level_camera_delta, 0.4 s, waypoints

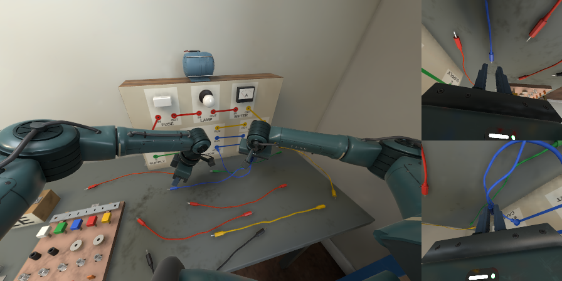R 179 413 455, 15 89 43, -94 -1 35, 10. L -132 427 350, -45 89 3, -5 1 -100, 19. Base. Head -14 35. Camera 492, 0 57 82, 100 0 0

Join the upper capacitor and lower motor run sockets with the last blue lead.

R511517492500500500490 L513522501499492499500 B501500500 E499500
